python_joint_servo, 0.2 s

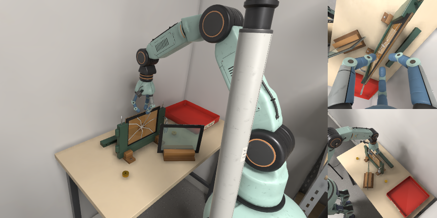R joints -16 26 92 -2 55 0, 495 147 991, -1 1 -100, 95 30 0, 34, tips 0 -25 147, 22 13 147, -22 12 147. Torso joints 274. Base. Camera -271 521 1450, 75 -47 -46, -48 -87 11
arm.servo_j([-0.284, 0.451, 1.601, -0.040, 0.960, 0.000])
arm.gripper.move(0.034)
arm.move_thumb(0.000, -0.025, 0.147)
arm.move_index(0.022, 0.013, 0.147)
arm.move_middle(-0.022, 0.012, 0.147)
torso.move(0.274)
base.move(0.000, 0.000, 0.000)

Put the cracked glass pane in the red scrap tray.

arm.servo_j([-0.282, 0.475, 1.615, -0.040, 0.926, 0.001])
arm.gripper.move(0.023)
arm.move_thumb(0.000, -0.020, 0.147)
arm.move_index(0.017, 0.010, 0.147)
arm.move_middle(-0.017, 0.009, 0.147)
